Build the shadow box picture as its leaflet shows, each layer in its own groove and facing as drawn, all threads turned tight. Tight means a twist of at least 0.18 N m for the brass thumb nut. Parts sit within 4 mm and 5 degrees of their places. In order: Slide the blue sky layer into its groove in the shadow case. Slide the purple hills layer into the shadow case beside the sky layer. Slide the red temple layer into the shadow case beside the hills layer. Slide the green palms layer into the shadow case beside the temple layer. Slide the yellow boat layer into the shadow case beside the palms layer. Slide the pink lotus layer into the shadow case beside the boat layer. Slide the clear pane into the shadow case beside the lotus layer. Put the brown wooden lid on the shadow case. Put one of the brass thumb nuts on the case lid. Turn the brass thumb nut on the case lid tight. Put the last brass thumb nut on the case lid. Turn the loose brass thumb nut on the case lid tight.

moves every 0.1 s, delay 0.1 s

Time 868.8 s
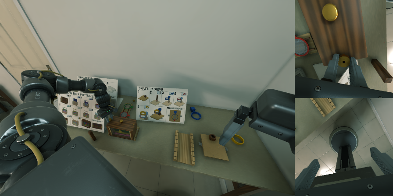C541 R550558269500600500581500442110e602484229 L429663375500600500431500428022e388563342 E536540

L500500499499555500500
L500500499500554500500
L500500499500553500500
L500500500500553500500
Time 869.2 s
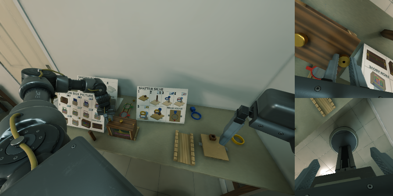C541 R550558269500600500581500442110e602484229 L429663375500600500400500501022e388562343 E536540

L500500500500553500500
L500500500500554500500
L500500500500554500500
L500500500500554500500
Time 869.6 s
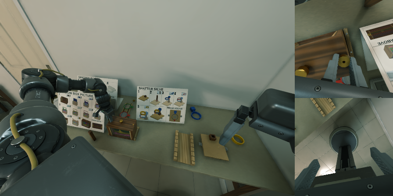C541 R550558269500600500581500442110e602484229 L429663375500600500431500573022e388562343 E536540

L500500500500554500500e501497501
L500500500500554500500
L500500500500553500500
L500500500500550500500
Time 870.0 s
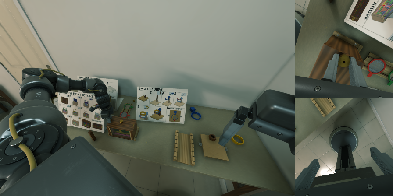C541 R550559269500600500581500442110e602484230 L429664375500600500505500600022e389562343 E536540

L500500500500531500500
L500500500500511500500
hold
hold
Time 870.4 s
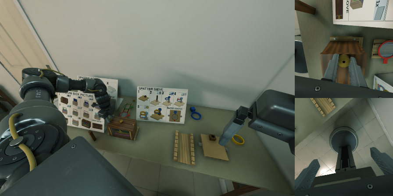C541 R550559269500600500581500442110e602484230 L429664375500600500542500591022e389562343 E536540

hold
hold
hold
hold
L500501500
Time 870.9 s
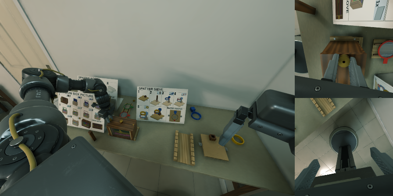C541 R550559269500600500581500442110e602484229 L429664375500600500542500591022e389562343 E536540

hold
hold
hold
hold
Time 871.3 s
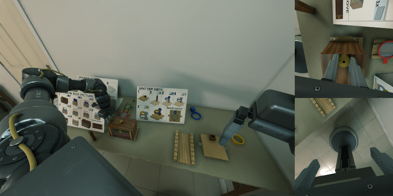C541 R550559269500600500581500442110e602484230 L429664375500600500542500591022e389562343 E536540

L500501500500478500513
L500501500500456500500e501497502
L500500500500447500500
L501499500500446500500
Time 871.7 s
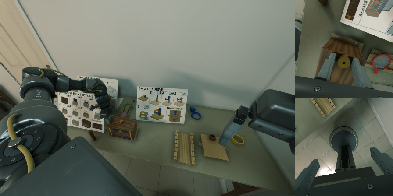C541 R550558269500600500581500442110e602484229 L429664375500600500501500600035e389561343 E536540

L500500499500447500500
L500500500500446500500
L500499500500446500500
L500500500500446500500
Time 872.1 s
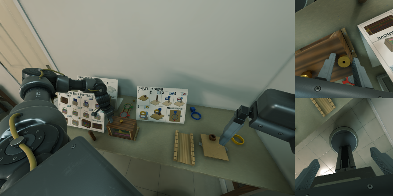C541 R550558269500600500581500442110e602484229 L429664375500600500429500570035e389562343 E536540

L500500500500445500500
L500500500500446500500
L500499500500447500500e501500501
L500500499500446501500
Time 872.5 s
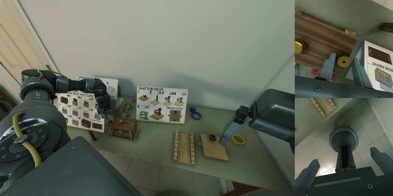C541 R550558269500600500581500442110e602484229 L429664375500600500400500497035e388563342 E536540

L501500500500446500500
L500500500500447500500
L500500500500447500500
L500500499500446500500
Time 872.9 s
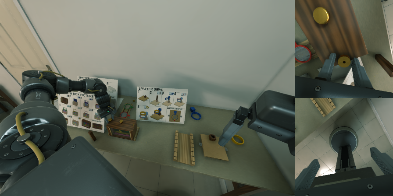C541 R550559269500600500581500442110e602484230 L429664375500600500426500433035e388564342 E536540

L500499500500446500500e501497502
L500500500500446500500
L501499500500446500500
L500500499500446500500
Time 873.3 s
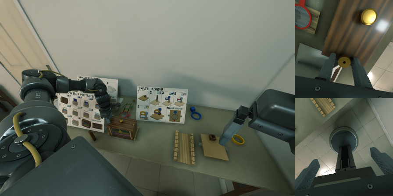C541 R550558269500600500581500442110e602484229 L429664375500600500508500400035e388563343 E536540

L500500499500446500500
L500500500500454500464
L500500500500492500500
L500500500500531500500
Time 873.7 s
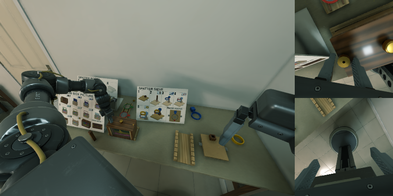C541 R550558269500600500581500442110e602484229 L429664375500600500568500427035e388564342 E536540

L500500500500550500500
L500500500500554500500
L500500500500554500500e502497502
L500500500500554500500
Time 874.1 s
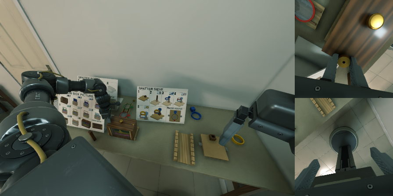C541 R550559269500600500581500442110e602484229 L429664375500600500503500400024e388564342 E536540

L500500500500553500500
L500500500500554500500
L500500500500554500500
L500500500500554500500
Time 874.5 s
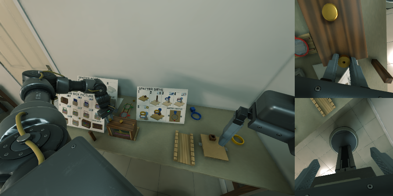C541 R550559269500600500581500442110e602484230 L429664375500600500430500428024e388564343 E536540

L500500500500554500500e501495502
L500500500500554500500
L500500500500553500500
L500500500500554500500
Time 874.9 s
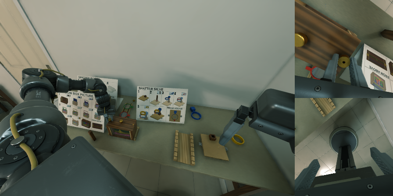C541 R550558269500600500581500442110e602484229 L429664375500600500400500501024e389562343 E536540

L500500500500554500500
L500500500500554500500
L500500500500554500500
L500500500500553500500
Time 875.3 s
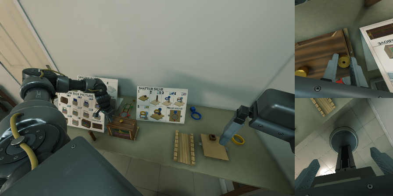C541 R550558269500600500581500442110e602484229 L429664375500600500432500573024e389562343 E536540

L500500500500553500500e501497501
L500500500500555500500
L500500500500555500500
L500500500500550500500
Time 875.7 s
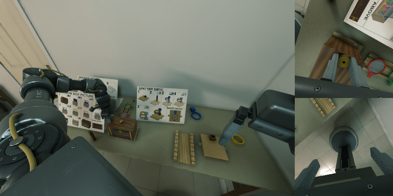C541 R550559269500600500581500442110e602484230 L429664375500600500505500600024e389562343 E536540

L500500500500531500500
hold
L500499500500502500500
hold
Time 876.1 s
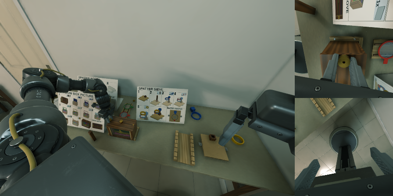C541 R550559269500600500581500442110e602484230 L429664375500600500542500591024e389562343 E536540

L500499500500496500512
L500500500500477500500
L500500500500457500500
L500500499500448500500e501498502
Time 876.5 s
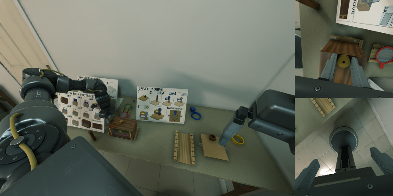C541 R550559269500600500581500442110e602484229 L429664375500600500520500598035e389562343 E536540

L500499499500447500500
L501499500500447500500
L500500500500447500500
L500500500500446500500
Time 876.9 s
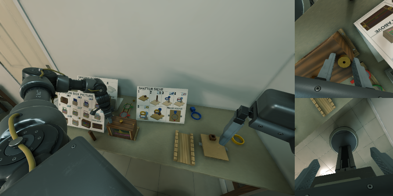C541 R550558269500600500581500442110e602484229 L429664375500600500444500583036e389562343 E536540

L500500500500446500500
L500500500500447500500
L500500500500446500500
L500500500500445500500
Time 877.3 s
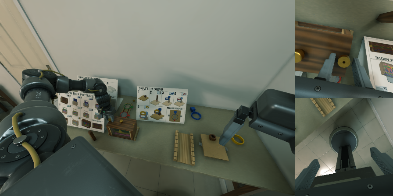C541 R550558269500600500581500442110e602484229 L429664375500600500401500517036e388563343 E536540

L500499499500447500500e501497502
L500499499500446501500
L501499500500446500500
L500501500500446500500
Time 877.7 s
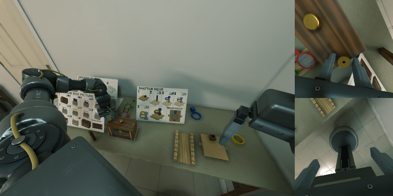C541 R550558269500600500581500442110e602484229 L429664375500600500420500440036e389562343 E536540

L500500500500447500500
L500500500500447500500
L500500500500446500500
L500500499500445500500
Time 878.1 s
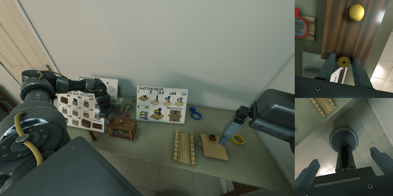C541 R550558269500600500581500442110e602484229 L429664375500600500487500401036e388563342 E536540

L500499499500446500500
L500499500500447500500
L500500500500454500464e502499502
L500500500500491500500
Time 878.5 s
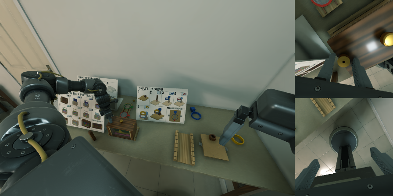C541 R550558269500600500581500442110e602484229 L429664375500600500562500421036e387564342 E536540

L501500500500531500500
L500500500500550500500
L500500500500554500500
L500500500500554500500
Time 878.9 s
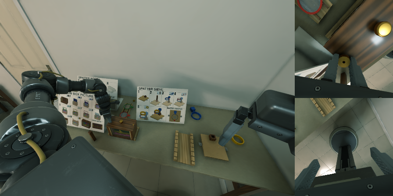C541 R550559269500600500581500442110e602484230 L429664375500600500524500403022e388564342 E536540

L500500500500554500500
L500500500500554500500e502495503
L500500500500554500500
L500500500500554500500
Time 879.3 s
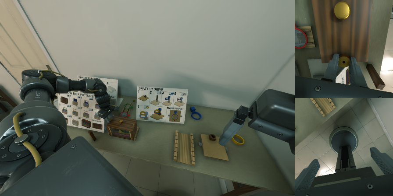C541 R550558269500600500581500442110e602484229 L429664375500600500455500411022e388563343 E536540

L500500500500554500500
L500500500500553500500
L500500500500553500500
L500500500500554500500
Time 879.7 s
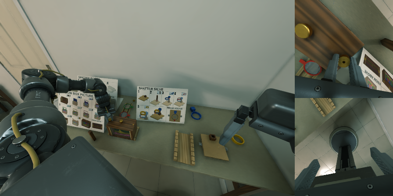C541 R550558269500600500581500442110e602484229 L429664375500600500402500480022e388562343 E536540

L500500500500555500500
L500500500500555500500
L500500500500554500500e502497502
L500500500500554500500
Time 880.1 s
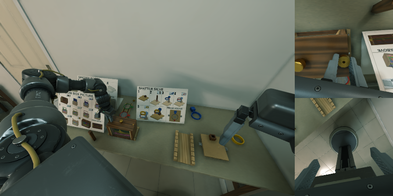C541 R550558269500600500581500442110e602484229 L429664375500600500418500557022e388563343 E536540

L500500500500554500500
L500500500500554500500
L500500500500554500500
L500500500500553500500
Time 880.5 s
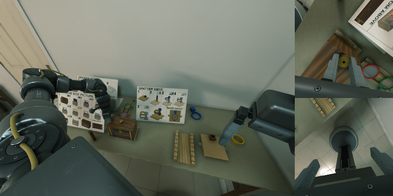C541 R550559269500600500581500442110e602484229 L429664375500600500484500599022e389562343 E536540

L500500500500551500500e501496502
L500500500500532500500
hold
hold
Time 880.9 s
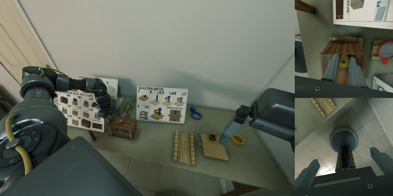C541 R550558269500600500581500442110e601484229 L429664375500600500542500591022e389561344 E536540

L500500500500500500500
hold
L500500500500496500513
L500500500500478500500
L500500500500458500500
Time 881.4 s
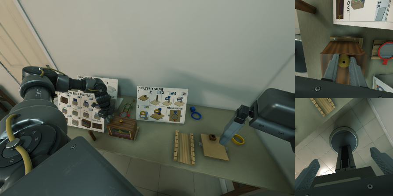C541 R550558269500600500581500442110e602484229 L429664375500600500536500593022e389561344 E536540

L500500500500448500500
L500500499500446500500
L500500499500446500500
L500500500500446500500e500499500
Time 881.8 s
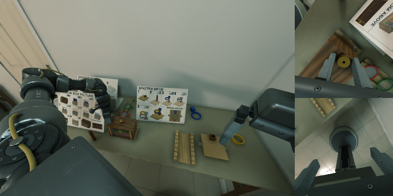C541 R550558269500600500581500442110e602484229 L429664375500600500462500592035e389562343 E536540

L500499500500446500500
L501499500500446500500
L500500499500446500500
L500500500500446500500
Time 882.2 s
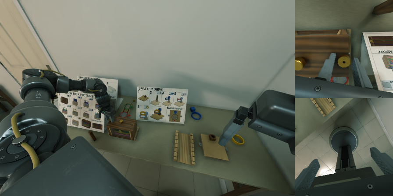C541 R550559269500600500581500442110e602484229 L429664375500600500407500536035e389563343 E536540

L500500500500446501500
L500500500500447501500
L500500499500446500500e500498501
L500500500500446500500
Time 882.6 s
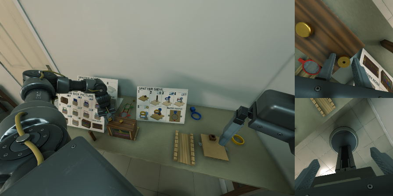C541 R550559269500600500581500442110e602484229 L429664375500600500405500467035e389564343 E536540

L501499500500446500500
L500500499500446500500
L500500499500446500500
L500500500500446500500
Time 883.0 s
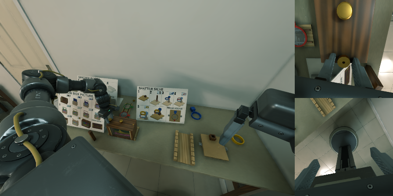C541 R550558269500600500581500442110e602484229 L429664375500600500468500405035e388563343 E536540

L500500500500447500500
L500500500500446500500
L500499500500447500500e501500501
L500499500500454500464
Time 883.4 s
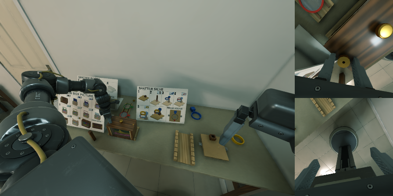C541 R550558269500600500581500442110e602484229 L429664375500600500546500411035e388564342 E536540

L501500500500492500500
L500501499500534500500
L500500500500554500500
L500500500500559500500e502498502
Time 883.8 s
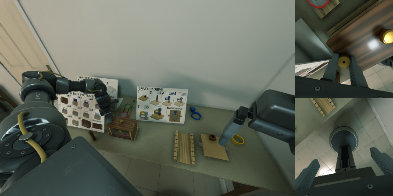C541 R550559269500600500581500442110e602484229 L429664375500600500540500408024e388564342 E536540

L500500500500559500500
L500500500500559500500
L500500500500559500500
L500500500500559500500
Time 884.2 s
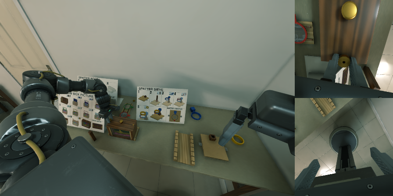C541 R550559269500600500581500442110e602484230 L429665375500600500455500411024e388564343 E536540

L500500500500558500500e501495502
L500499500500559500500
L500499500500559500500
L500499499500559500500
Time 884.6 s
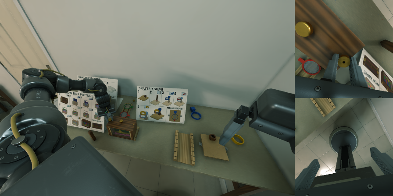C541 R550558269500600500581500442110e602484229 L429664375500600500403500477024e388562343 E536540

L500499499500558500500
L500499499500558500500
L500499500500558500500
L500499500500555500500
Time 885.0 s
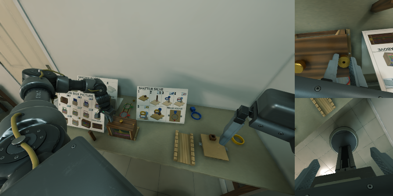C541 R550558269500600500581500442110e602484229 L429664375500600500420500560022e388562343 E536540

L500499500500534500500
L501499499500514500500e501497501
hold
hold
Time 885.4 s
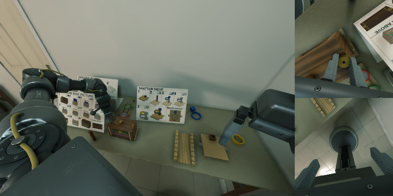C541 R550559269500600500581500442110e602484229 L429665375500600500451500587023e389562343 E536540

hold
hold
L501499499500501500519
hold
hold
